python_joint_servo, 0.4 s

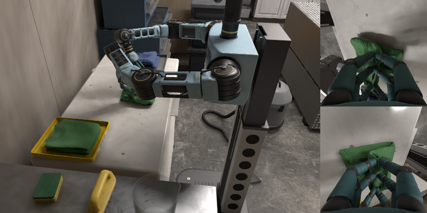R joints 73 43 -73 85 -84 102 44, 468 -192 90, -31 16 -94, -95 0 31, 1, tips 18 0 129, 19 17 130, -19 14 131, -19 -1 131. L joints 79 -2 -79 57 -86 95 61, 461 -79 88, -31 -16 -94, 95 1 -31, 0, tips 18 10 131, 19 -6 132, -19 -5 132, -19 5 132. Torso joints 695. Base. Camera 193 983 764, 10 -80 -59, -99 -13 1
right.servo_j([1.282, 0.742, -1.268, 1.486, -1.458, 1.779, 0.775])
right.gripper.move(0.001)
right.move_thumb(0.018, 0.000, 0.129)
right.move_index(0.019, 0.017, 0.130)
right.move_middle(-0.019, 0.014, 0.131)
right.move_ring(-0.019, -0.001, 0.131)
left.servo_j([1.373, -0.034, -1.372, 0.996, -1.498, 1.654, 1.058])
left.gripper.move(0.000)
left.move_thumb(0.018, 0.010, 0.131)
left.move_index(0.019, -0.006, 0.132)
left.move_middle(-0.019, -0.005, 0.132)
left.move_ring(-0.019, 0.005, 0.132)
torso.move(0.695)
base.move(0.000, 0.000, 0.000)

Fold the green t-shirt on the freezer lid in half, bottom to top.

right.servo_j([1.257, 0.702, -1.288, 1.390, -1.503, 1.730, 0.702])
right.gripper.move(0.000)
right.move_thumb(0.018, 0.023, 0.112)
right.move_index(0.019, -0.023, 0.104)
right.move_middle(-0.019, -0.026, 0.103)
right.move_ring(-0.019, 0.036, 0.097)
left.servo_j([1.346, -0.077, -1.394, 0.885, -1.523, 1.606, 0.980])
left.move_thumb(0.018, -0.019, 0.112)
left.move_index(0.019, 0.035, 0.097)
left.move_middle(-0.019, 0.034, 0.098)
left.move_ring(-0.019, -0.034, 0.098)
